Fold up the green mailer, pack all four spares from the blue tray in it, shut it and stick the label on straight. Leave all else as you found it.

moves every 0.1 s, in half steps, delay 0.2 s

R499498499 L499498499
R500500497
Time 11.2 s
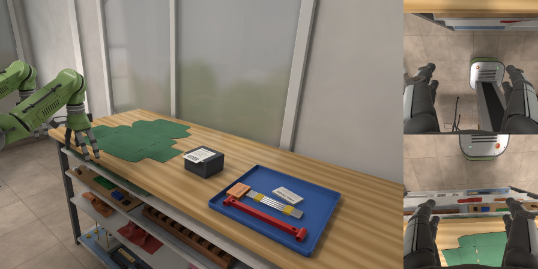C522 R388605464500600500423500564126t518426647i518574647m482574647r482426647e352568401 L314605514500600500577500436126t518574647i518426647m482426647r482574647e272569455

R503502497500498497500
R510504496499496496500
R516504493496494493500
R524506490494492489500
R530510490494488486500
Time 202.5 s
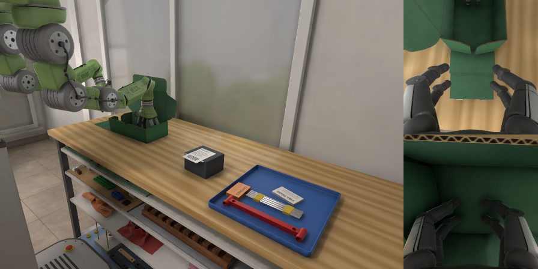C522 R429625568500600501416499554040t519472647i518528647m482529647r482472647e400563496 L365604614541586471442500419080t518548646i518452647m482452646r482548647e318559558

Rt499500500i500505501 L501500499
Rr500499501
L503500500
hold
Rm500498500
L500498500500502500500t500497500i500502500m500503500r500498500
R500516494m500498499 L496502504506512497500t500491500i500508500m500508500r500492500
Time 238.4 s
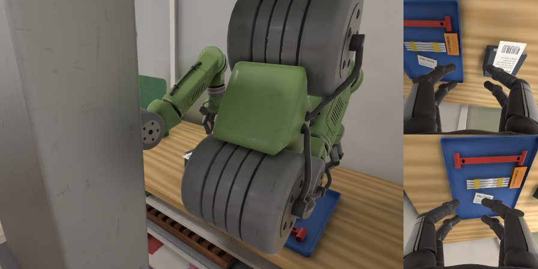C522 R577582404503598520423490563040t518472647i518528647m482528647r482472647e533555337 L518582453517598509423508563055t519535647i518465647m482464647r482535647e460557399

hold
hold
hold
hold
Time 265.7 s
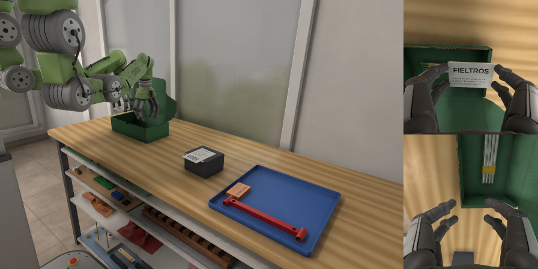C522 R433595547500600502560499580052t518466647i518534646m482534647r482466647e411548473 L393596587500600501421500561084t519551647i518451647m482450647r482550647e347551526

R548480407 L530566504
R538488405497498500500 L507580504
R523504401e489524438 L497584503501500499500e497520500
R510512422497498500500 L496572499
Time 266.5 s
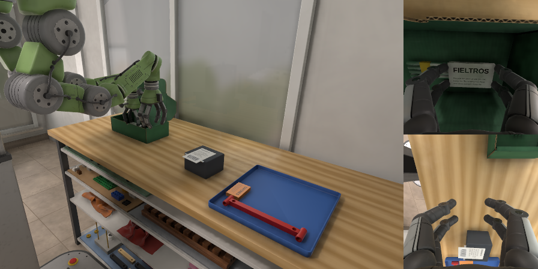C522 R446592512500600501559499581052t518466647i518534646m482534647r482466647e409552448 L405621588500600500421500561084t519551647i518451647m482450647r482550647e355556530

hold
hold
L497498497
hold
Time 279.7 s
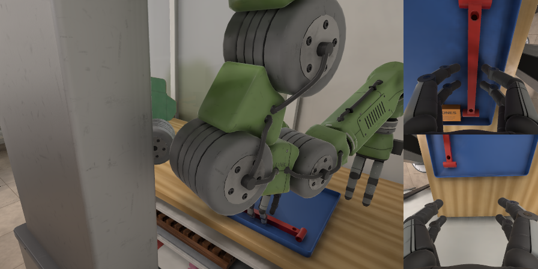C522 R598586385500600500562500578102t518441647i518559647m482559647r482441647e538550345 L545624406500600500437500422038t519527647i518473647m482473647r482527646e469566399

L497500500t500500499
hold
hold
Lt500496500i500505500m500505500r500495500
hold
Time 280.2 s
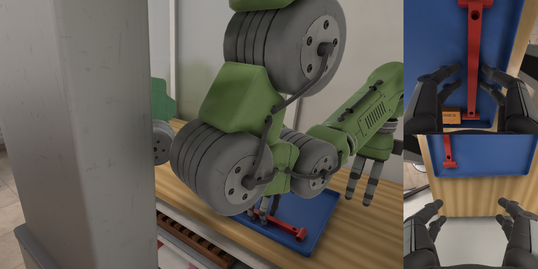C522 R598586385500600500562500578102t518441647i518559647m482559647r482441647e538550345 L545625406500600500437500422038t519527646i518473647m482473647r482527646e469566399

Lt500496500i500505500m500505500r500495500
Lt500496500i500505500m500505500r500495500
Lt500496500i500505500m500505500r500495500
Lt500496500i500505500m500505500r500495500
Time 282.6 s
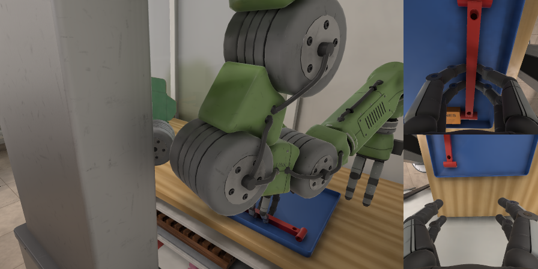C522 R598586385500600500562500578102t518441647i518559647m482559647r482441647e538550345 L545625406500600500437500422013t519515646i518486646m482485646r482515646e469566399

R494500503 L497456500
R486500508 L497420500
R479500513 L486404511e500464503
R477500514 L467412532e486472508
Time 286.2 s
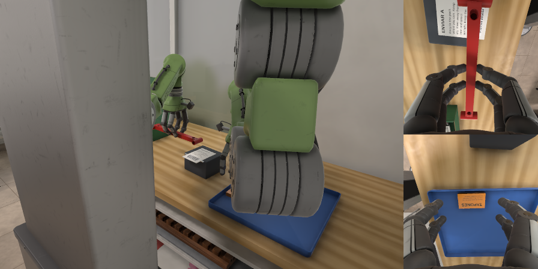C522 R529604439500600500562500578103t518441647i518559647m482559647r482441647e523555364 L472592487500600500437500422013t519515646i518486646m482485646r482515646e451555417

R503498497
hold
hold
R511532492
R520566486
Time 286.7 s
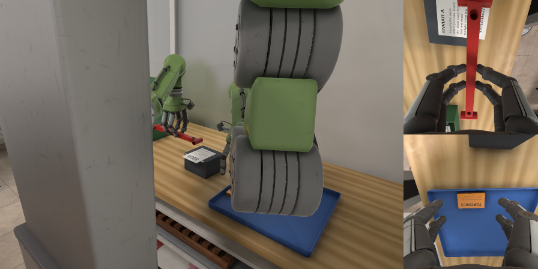C522 R529604439500600500562500578103t518441647i518559647m482559647r482441647e524555364 L472592487500600500437500422013t519515646i518486646m482485646r482515646e451555417

R518586487
R510582493
R504564496
R501540496
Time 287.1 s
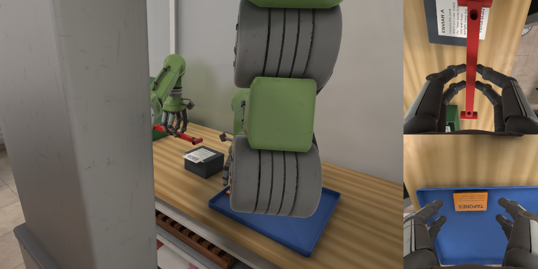C522 R533617438500600499562500578103t518441647i518559647m482559647r482441647e524562361 L472592487500600500437500422013t519515646i518486646m482485646r482515646e451555417

R500518497
hold
hold
hold
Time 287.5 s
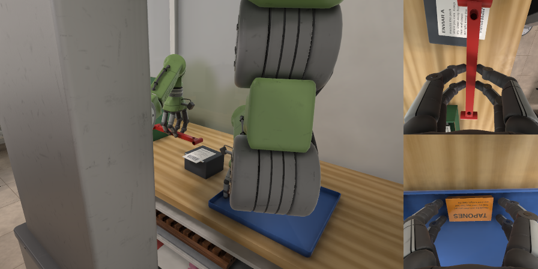C522 R533625437500600500562500578103t518441647i518559647m482559647r482441647e524564361 L472592487500600500437500422013t519515646i518486646m482485646r482515646e451555417

hold
Rt500504500i500498500m500499500r500502500
Rt500506500i500496500m500497500r500504500
Ri500496500r500504500
Ri500495500m500497500r500504500
Ri500495500m500497500r500504500
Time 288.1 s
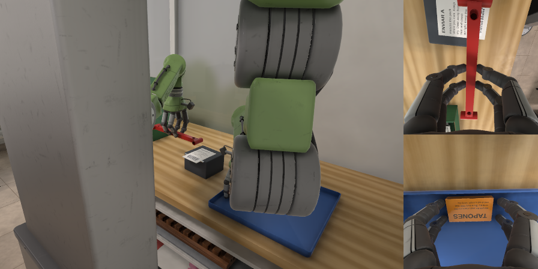C522 R533625438500600500562500578094t518446647i518556647m482557647r482444647e524564361 L472592487500600500437500422013t519515646i518486646m482485646r482515646e451555417

Rt500501500i500495500m500496500r500505500
Rt500502500i500495500r500505500
Rt500503500i500495500m500496500r500505500
Rt500503500i500495500m500496500r500505500
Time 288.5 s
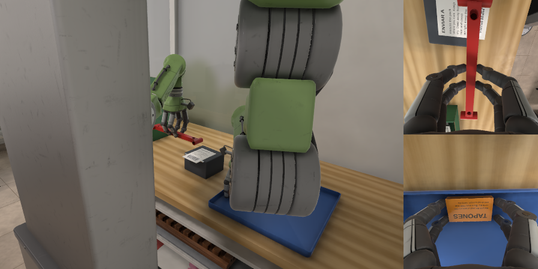C522 R533625438500600500562500578088t518447647i518551647m482554647r482448647e524564361 L472592487500600500437500422013t519515646i518486646m482485646r482515646e451555417

Rt500503500i500499500m500496500r500500499
Rt500503500m500496500r500499500
Rt500499500m500496500
Rt500499500m500500499r500501500
Rt500504500i500494500m500495500r500508500
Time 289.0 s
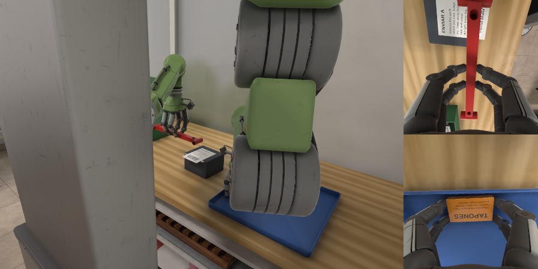C522 R533625438500600500562500578084t518449647i518549647m482549647r482450646e524564361 L472592487500600500437500422013t519515646i518486646m482485646r482515646e451555417

Rt500509500i500488500m500489500r500514500
Rt500511500i500484500m500485500r500516500
hold
hold
Ri500486499
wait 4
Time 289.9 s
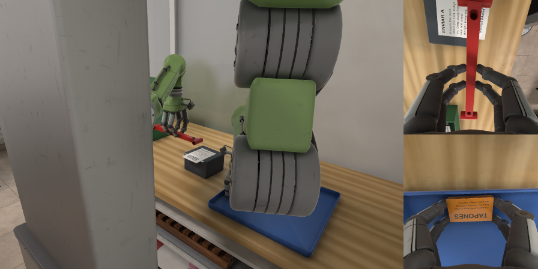C522 R533625438500600500562500578079t518451647i518547647m482547647r482452647e524564361 L472592487500600500437500422013t519515646i518486646m482485646r482515646e451555417

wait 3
R500498497 Li500512495m500512496
R500488497
R500470497 L503498497
R500436497 L514498489
R503406497500498500500 L527496482
R513406490501486499500 L533496479
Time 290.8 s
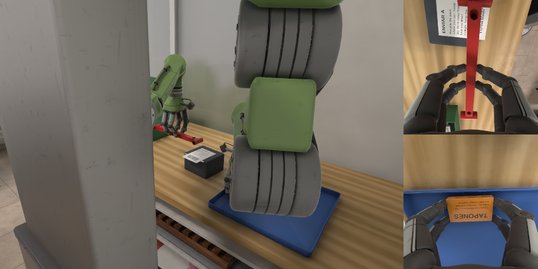C522 R533618437500600500562500578079t518451647i518546647m482547647r482452647e524561361 L474592486500600500437500422013t519515646i518486646m482485646r482515646e451555417

R525424483500474497500 L534498477
R534454477499466496500 L534500477
R537476477500464497500 L533498479
R537488477500462497500 L533498479
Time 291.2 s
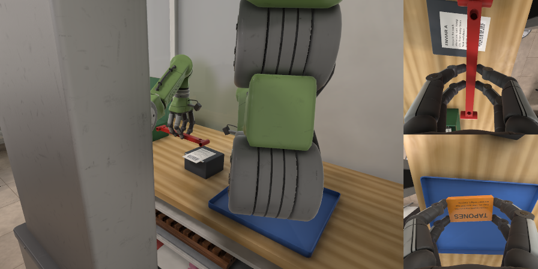C522 R536603435501600501552498586079t518451647i518546647m482547647r482452647e525556360 L480592483500600500437500422013t519515646i518486646m482485646r482515646e452554415

R537488477499460496500 L533498479
R538488476499460496500 L533498479
R538490476501462496500 L533498479
R535490476501462496500e506514489 L533500479
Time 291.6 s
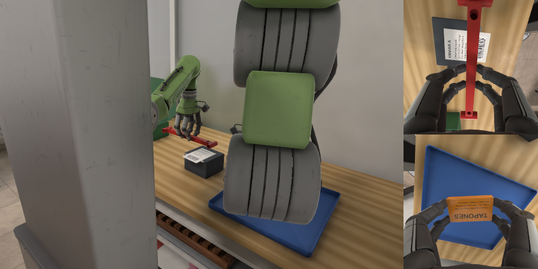C522 R544601431504600502525498597079t518451647i518546647m482547647r482452647e526557357 L487592479500600500437500422013t519515646i518486646m482485646r482515646e453554414

R535488476500462494500 L533500479
R537490477499462496500 L533498479
R537490477499460496500 L533498479
R537490477500460494500 L533500479
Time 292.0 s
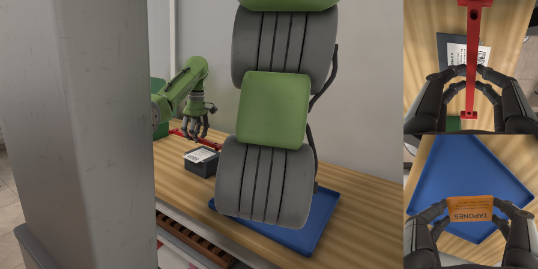C522 R552598426506600504497497600079t518451647i518546647m482547647r482452647e527559354 L494592475500600500437500422013t519515646i518486646m482485646r482515646e455553413

R538488476501462496500 L533498479
R538488476500462497500 L533498479
R535490476499462496500e504498490 L533498479
R535488476500462494500e503494489 L534498480
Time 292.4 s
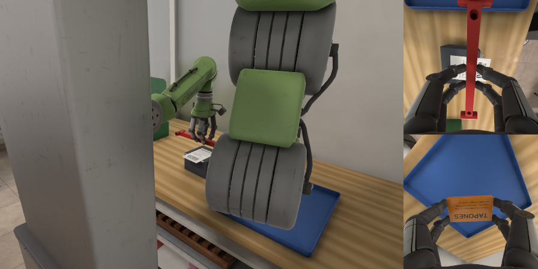C522 R560596422507600506469497595079t518451647i518546647m482547647r482452647e528561351 L501592470500600500437500422013t519515646i518486646m482485646r482515646e456552412

R537488477501460496500e504498490 L533498482
R537490477501460496500e506502492 L531500480
R537490477500462494500e504500493 L533498479
R535488476500462494500 L533498479
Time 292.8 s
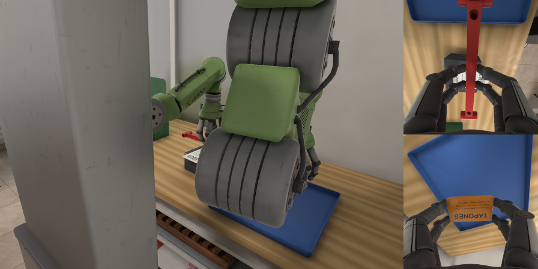C522 R568594417508599508443498582079t518451647i518546647m482547647r482452647e529561349 L508592467500600500437500422013t519515646i518486646m482485646r482515646e458551412

R534488477499464496500 L528498480
R521492484500476497500 L518500487
hold
R499500499
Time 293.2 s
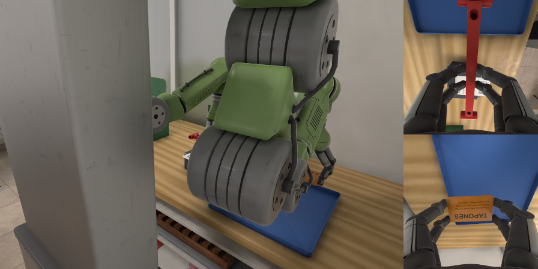C522 R576592412508599511422499563079t518451647i518546647m482547647r482452647e531561348 L515592462500600500437500422013t519515646i518486646m482485646r482515646e461551412

L496498499
hold
B500503500
B499508500
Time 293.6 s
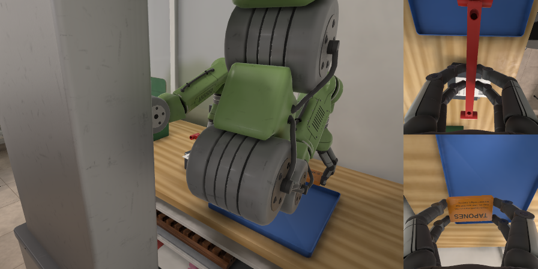C522 R576592412508599511422500563079t518451647i518546647m482547647r482452647e531561348 L515592462500600500437500422013t519515646i518486646m482485646r482515646e461551412

B498514500
B497520501
B497525501
B496531501
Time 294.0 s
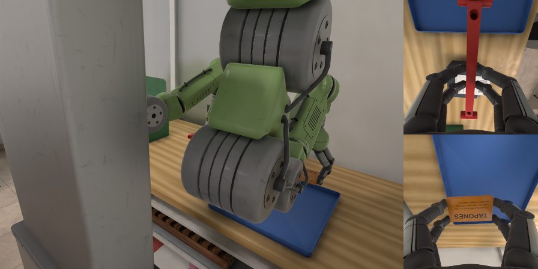C522 R572592415508599511422499563079t518451647i518546647m482547647r482452647e526561350 L511592465499600500437500422013t519515646i518486646m482485646r482515646e456551414

B496536501
B495540501
B494545501
B493549501
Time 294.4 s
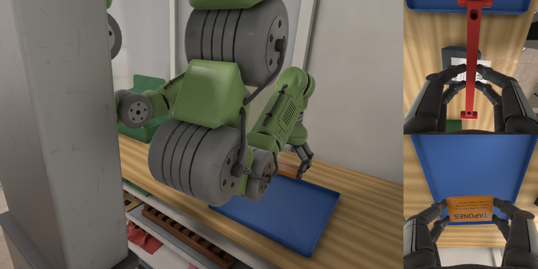C522 R559592423508599511422500562079t518451647i518546647m482547647r482452647e514561359 L498592473500600500438500422013t519515646i518486646m482485646r482515646e443551422

B493554501
B493557501
B493560502
B492563502
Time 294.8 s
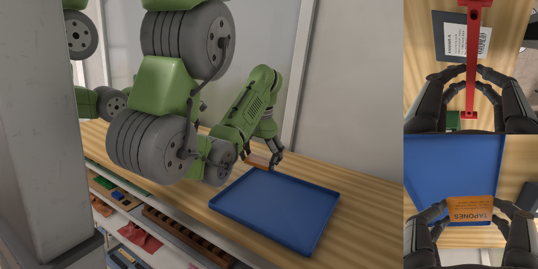C522 R542592433508599511422500562079t518451647i518546647m482547647r482452647e500561367 L481592483500600500438500422013t519515646i518486646m482485646r482515646e429551430

B492566502
B491568501
B491568501
B491570502
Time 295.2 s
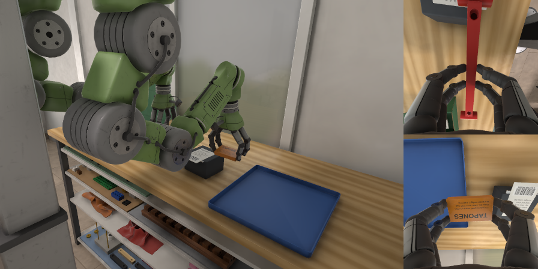C522 R516592450508599511421500562079t518451647i518546647m482547647r482452647e471561385 L454592500500600500438500421013t519515646i518486646m482485646r482515646e400551448

B491570502
B491571502
B491570502
B491569502
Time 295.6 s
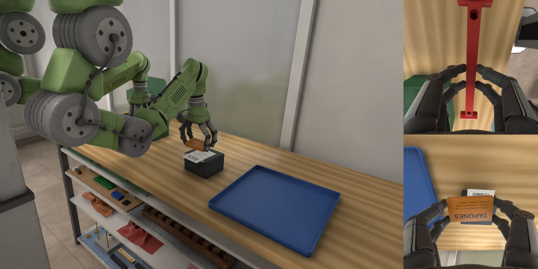C522 R493592464508599511421500562079t518451647i518546647m482547647r482452647e452561397 L431592513500600500439500421013t519515646i518486646m482485646r482515646e381551460

L499498499 B492568501
B492566501
B492564502
B492560502
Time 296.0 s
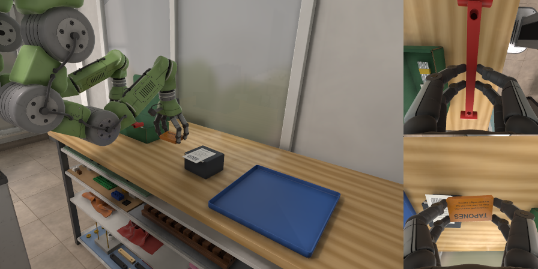C522 R467592480508599511421500561079t518451647i518546647m482547647r482452647e426561412 L405592529500600500439500421013t519515646i518486646m482485646r482515646e355551475

B493558501
B493554501
B493550501
B494545501
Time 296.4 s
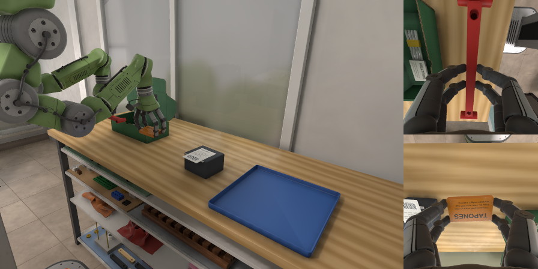C522 R445592494508599511421500561079t518451647i518546647m482547647r482452647e404561426 L382592542500600500439500420013t519515646i518486646m482485646r482515646e332551488

B495542501
B495537501
B496531501
B497525501
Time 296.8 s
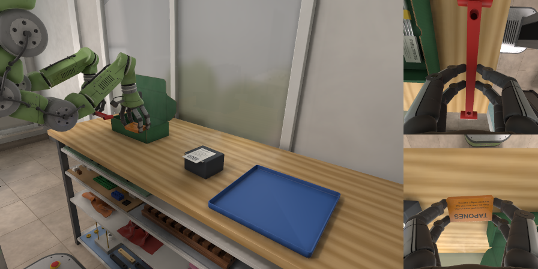C522 R428592504508599511420500561079t518451647i518546647m482547647r482452647e386561436 L365592552500600500440500420013t519515646i518486646m482485646r482515646e315551498

B498520501
B498515500
B499509500
hold
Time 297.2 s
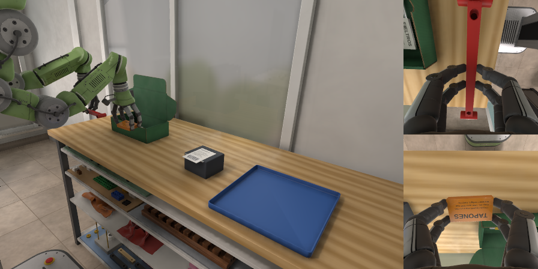C522 R418592509508599511420500560079t518451647i518546647m482547647r482452647e375561443 L356592557500600500440500420013t519515646i518486646m482485646r482515646e303551505

hold
hold
hold
hold
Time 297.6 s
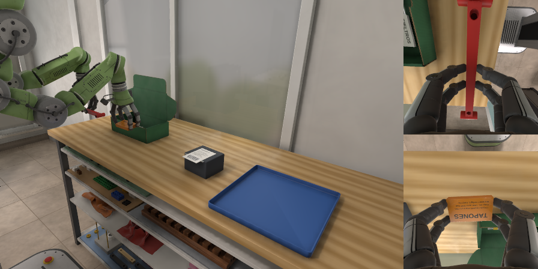C522 R418592510508599511420500560079t518451647i518546647m482547647r482452647e375561443 L355592558500600500440500420013t519515646i518486646m482485646r482515646e303551505

hold
R501502544499500501500 L497498520
R511506588497500503500 L497498540
R515508612494500503500 L498500552
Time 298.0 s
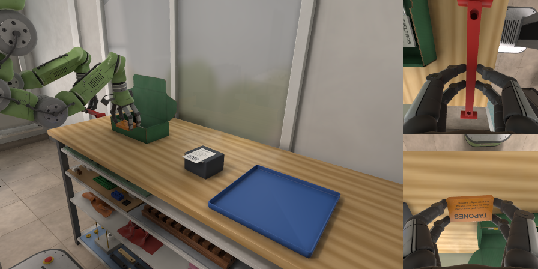C522 R418592510508599511420500560079t518451647i518546647m482547647r482452647e375561443 L355592558500600500440500420013t519515646i518486646m482485646r482515646e303551505

R515508612496502501500e524484558 L498500552e517506534
R511506610497502503500 L497498548
R511504608497500503500 L494496545
R511500608499500501500 L496496544501502499500
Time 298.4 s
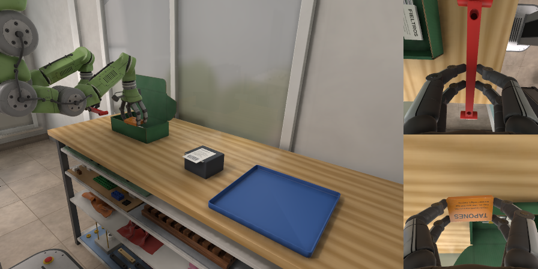C522 R422595533506600507421500561079t518451647i518546647m482547647r482452647e382557461 L355593569500600499440499420013t519515646i518486646m482485646r482515646e306551512

R510506606499500501500 L497498545
R513508609499502501500 L498498547
R514516605499502501500 L497498548
R513542581501500501500 L497498548
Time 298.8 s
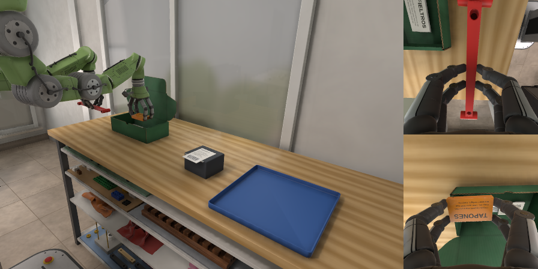C522 R425597558503600503421501562079t518451647i518546647m482547647r482452647e391544487 L355592580500600500439500421013t519515646i518486646m482485646r482515646e310550520

R511572551 L497498548
R507596524503500500500 L497496545
R504598507 L497494540
R500576497 L499496524
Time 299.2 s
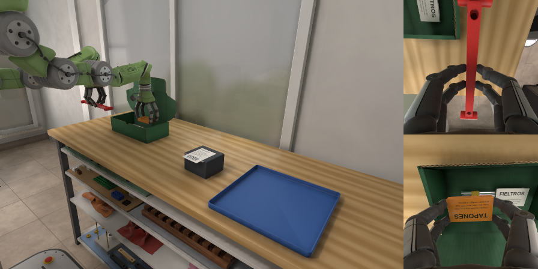C522 R427608571502600502421500562079t518451647i518546647m482547647r482452647e395538497 L355593590500600499439499421013t519515646i518486646m482485646r482515646e312549526

R499546496
R499520496
hold
Lm500513495r500488496
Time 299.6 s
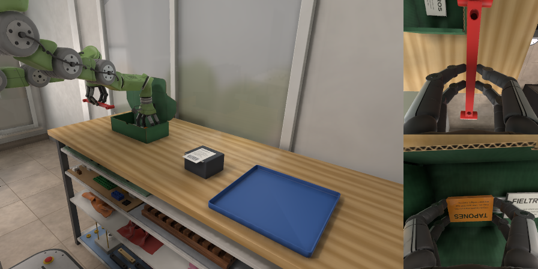C522 R428622572502600502421500562079t518451647i518546647m482547647r482452647e397537502 L354592595500600500439500421013t519515646i518486646m482485646r482515646e314547531

hold
hold
hold
Rt500505500i500493500m500494500r500507500
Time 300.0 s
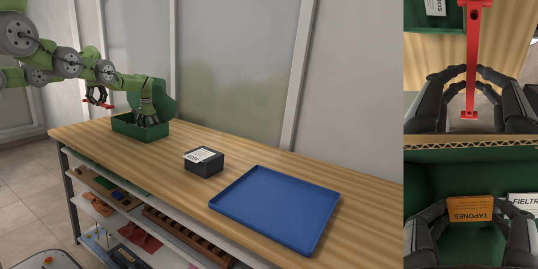C522 R428622572502600503421500562079t518451647i518546647m482547647r482452647e397537501 L354592595500600500439500421013t519515646i518486646m482486646r482515646e314547531

Rt500499500i500500501m500500501r500500501
Ri500501500m500501500r500499500
Rt500498500i500501500m500501500r500499500
Rt500498500i500502500m500502500r500498500
Rt500498500i500503500m500502500r500498500
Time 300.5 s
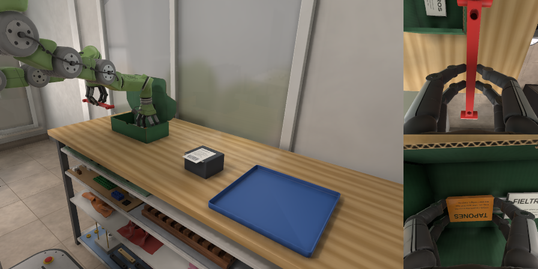C522 R428622572502600503421500562083t518450647i518548647m482549647r482450647e397537501 L354592594500600500439500421013t519515646i518486646m482486646r482515646e314547531

Rt500494500i500509500m500506500r500493500
Rt500495500i500510500r500494500
Rt500497500i500509500r500496500
Ri500506499
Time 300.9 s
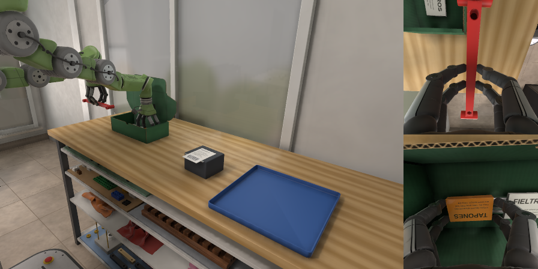C522 R428622572502600503421500562096t518444647i518555647m482554647r482445647e397537501 L354592594500600500439500421013t519515646i518486646m482486646r482515646e314547531

Ri500503499
Ri500499500
Ri500497500
Ri500496501
R499478496i500497500e496508493
R497442494e496526487
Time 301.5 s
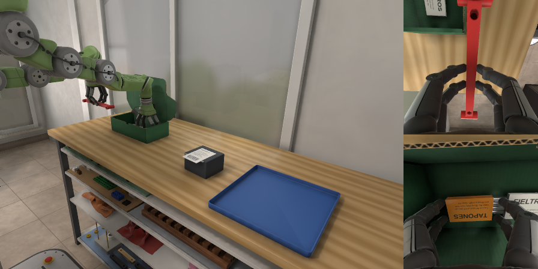C522 R428622572502600503421500562100t518444647i518559646m482555647r482444647e397537501 L354592595500600500439500421013t519515646i518486646m482486646r482515646e314547531

R499416493e496518487
R499408493e500502494 Le503506506
R506422477500508503500 L513500493
R516450448501522507500 L535502487
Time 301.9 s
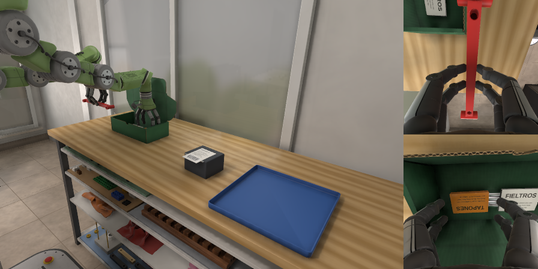C522 R428613572502600503421500562097t518444647i518556647m482555647r482444647e396542499 L354592595500600500439500421013t519515646i518486646m482486646r482515646e314547531

R526472424501532510500 L555502485503502500500
R530478414503536511500 L562502480
R530478414503536511500 L562502480501500499500
R528478415503536511500 L559502480
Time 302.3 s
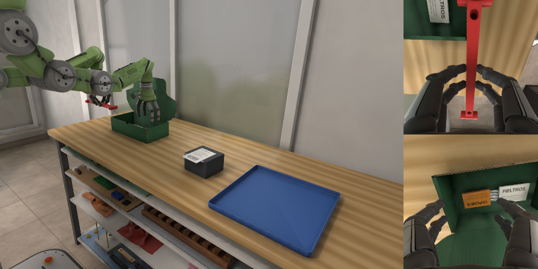C522 R431600561499600505433495574097t518444647i518556647m482556647r482444647e397549488 L362593593500600501439500421013t519515646i518486646m482486646r482515646e319547531

R527478417503536511500 L558502482503500497500
R527478417503536511500 L558504482
R528478418501536513500 L558504482
R530478417501536513500 L559502483
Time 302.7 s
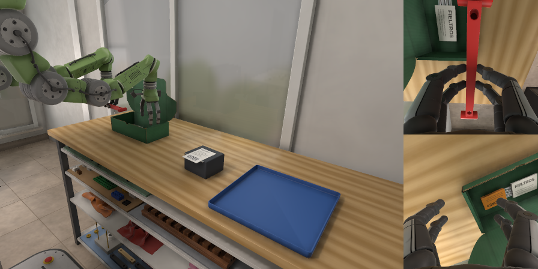C522 R436596546494599509451489587097t518444647i518556647m482556647r482444647e398553478 L374594589500600501439501421013t519515646i518486646m482486646r482515647e323546531

R528478421503536511500 L558502485501500499500
R526476429503536511500 L559502483503500497500
R524468451503538511500 L558504482
R521458484503536511500 L557504483e537494503
